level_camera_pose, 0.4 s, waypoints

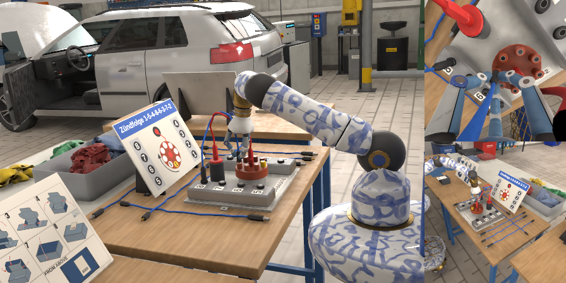R 48 538 1543, -14 99 8, 98 15 -15, 10, tips 0 -15 145, 12 7 146, -9 5 146. Base. Camera 1496, -3 30 95, 100 9 0
R512635636486599508598515485010t500500500i500500500m500500500 B500500500

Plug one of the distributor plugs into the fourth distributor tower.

R512638636485599506598515485019t500523486i469482474m529483475
